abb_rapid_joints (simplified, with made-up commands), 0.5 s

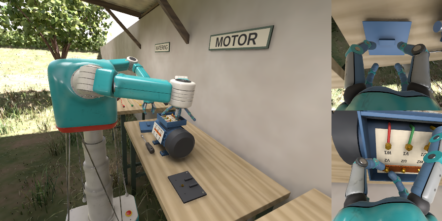R joints 78 40 -69 95 -95 90 -162, 465 -125 959, 0 1 -100, 62 78 1, 15, tips 0 -14 112, 96 0 108, 0 14 112, -96 0 109. L joints 86 59 -98 119 -96 65 27, 383 214 895, 1 0 -100, 63 -78 1, 64, tips 0 38 123, 38 0 123, 0 -39 123, -38 0 123. Torso joints 468. Base. Camera 81 -885 1291, 35 88 -32, 93 -36 5
T_ROB_R: MoveAbsJ [77.9,40.3,-69.3,95.3,-94.6,89.7,-162.0], v10, fine, tool0;
T_ROB_R: g_MoveTo 14.6;
T_ROB_R: Set_thumb [0.0,-14.2,111.5];
T_ROB_R: Set_index [96.2,0.0,108.1];
T_ROB_R: Set_middle [0.0,13.8,111.5];
T_ROB_R: Set_ring [-96.2,0.0,108.6];
T_ROB_L: MoveAbsJ [86.1,59.0,-98.4,119.2,-95.8,64.5,26.8], v10, fine, tool0;
T_ROB_L: g_MoveTo 63.6;
T_ROB_L: Set_thumb [0.0,38.5,123.4];
T_ROB_L: Set_index [38.3,0.0,123.2];
T_ROB_L: Set_middle [0.0,-38.5,123.2];
T_ROB_L: Set_ring [-38.3,0.0,123.1];
Set_torso [468.5];
Set_base [0.0,0.0,0.0];

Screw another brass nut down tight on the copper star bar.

T_ROB_R: MoveAbsJ [77.9,40.3,-69.3,95.3,-94.6,89.7,-161.8], v10, fine, tool0;
T_ROB_R: g_MoveTo 0.0;
T_ROB_R: Set_thumb [0.0,-6.4,108.9];
T_ROB_R: Set_index [96.2,0.0,109.1];
T_ROB_R: Set_middle [0.0,4.3,108.0];
T_ROB_R: Set_ring [-96.1,0.0,108.8];
T_ROB_L: Set_thumb [0.0,38.3,123.6];
T_ROB_L: Set_index [38.9,0.0,123.5];
T_ROB_L: Set_middle [0.0,-38.9,123.6];
T_ROB_L: Set_ring [-38.9,0.0,123.5];
